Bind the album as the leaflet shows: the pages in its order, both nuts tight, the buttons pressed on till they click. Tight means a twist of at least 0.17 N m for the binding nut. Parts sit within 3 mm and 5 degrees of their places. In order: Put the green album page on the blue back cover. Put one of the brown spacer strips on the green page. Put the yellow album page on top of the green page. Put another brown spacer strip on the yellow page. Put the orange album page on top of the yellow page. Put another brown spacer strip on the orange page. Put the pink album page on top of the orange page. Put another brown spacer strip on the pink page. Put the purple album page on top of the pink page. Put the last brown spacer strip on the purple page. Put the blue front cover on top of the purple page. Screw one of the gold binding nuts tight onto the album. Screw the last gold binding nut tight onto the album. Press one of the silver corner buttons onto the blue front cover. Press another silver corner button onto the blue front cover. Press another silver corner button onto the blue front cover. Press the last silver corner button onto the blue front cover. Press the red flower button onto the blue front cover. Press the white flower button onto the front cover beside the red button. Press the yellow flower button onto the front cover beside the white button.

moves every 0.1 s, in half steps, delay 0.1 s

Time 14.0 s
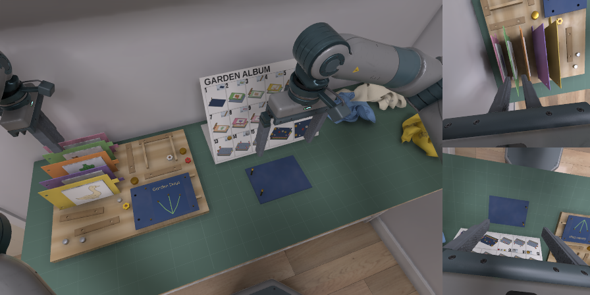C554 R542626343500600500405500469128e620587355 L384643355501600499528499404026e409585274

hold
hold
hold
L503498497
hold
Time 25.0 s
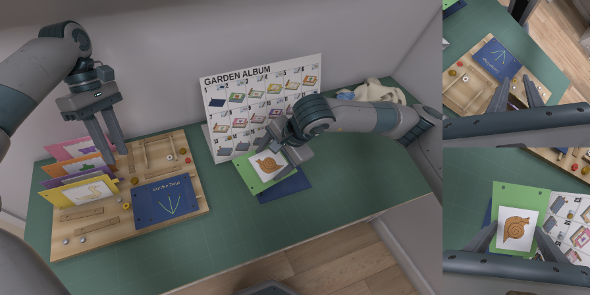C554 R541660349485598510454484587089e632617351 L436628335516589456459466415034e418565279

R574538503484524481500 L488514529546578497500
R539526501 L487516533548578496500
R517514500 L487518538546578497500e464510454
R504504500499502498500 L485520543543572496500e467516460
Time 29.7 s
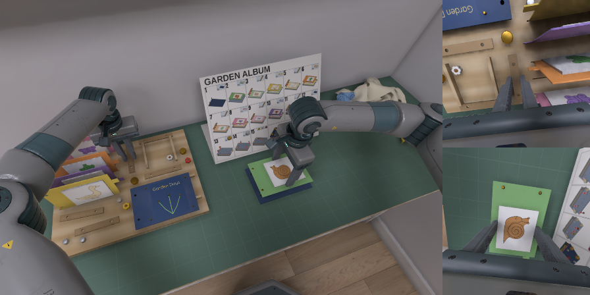C554 R552671349501600500470500595089e635616351 L422677367500600500405500469019e416591283

R501506497
R501508497
R501510497
R499512498 L501498497
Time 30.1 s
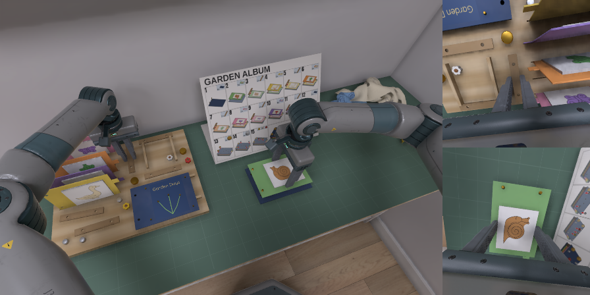C554 R552672349501600500470500595089e635616351 L422677367500600500405500469019e416591283

R499512498
R501512497
R502512499
R502514499
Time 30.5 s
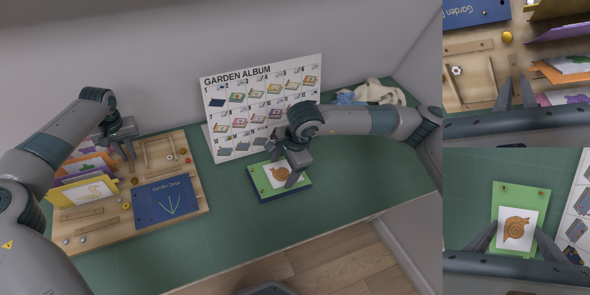C554 R552674349501600500470500595089e635618350 L422677367500600500405500469019e416591283

R502514499
R502514499
R502512499
R502512499
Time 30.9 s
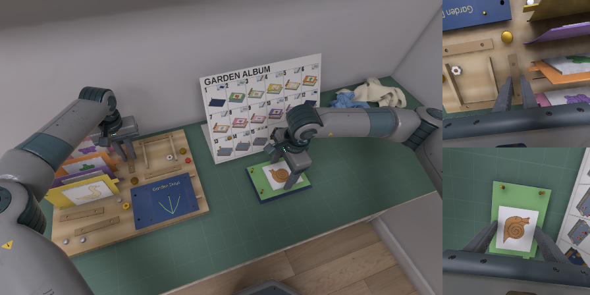C554 R552677349501600500470500595089e635619350 L422677367500600500405500469019e416591283

R501514497
R501514497
R501514497
R500510500
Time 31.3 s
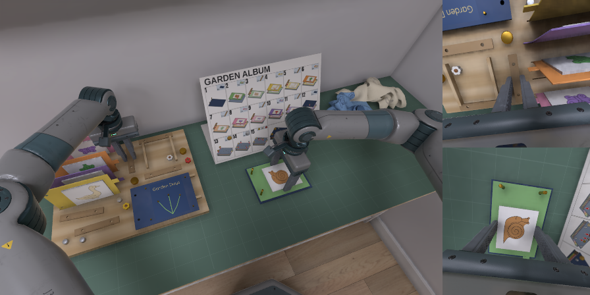C554 R552680349501600500470500595089e635620350 L422677367500600500405500469019e416591283

hold
hold
hold
R502500499501500502514
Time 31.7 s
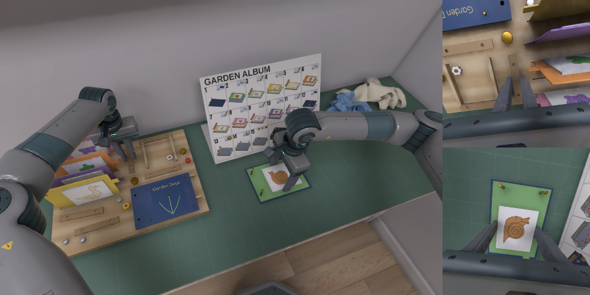C554 R552680349501600500470500595089e635621349 L422677367500600500405500469019e416591283

R502496499501500502510 L502494499
R511476500 L507474497
R525456503 L520452490e500474500
R556444510 L559450474e494464490
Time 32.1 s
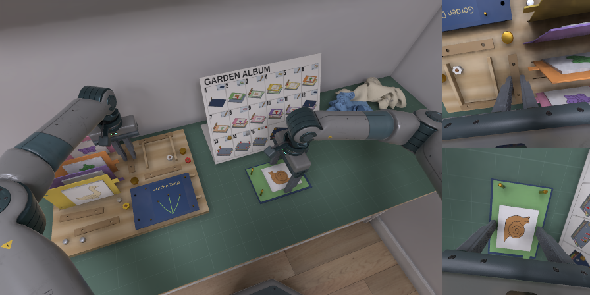C554 R552679349500600500470500595099e636621349 L423675367500600500405500469019e416591283

R588448514 L600462458e493464488
R613454519 L631482445e496470491
R624456524498498501505 L645488442
R622460524 L648490439
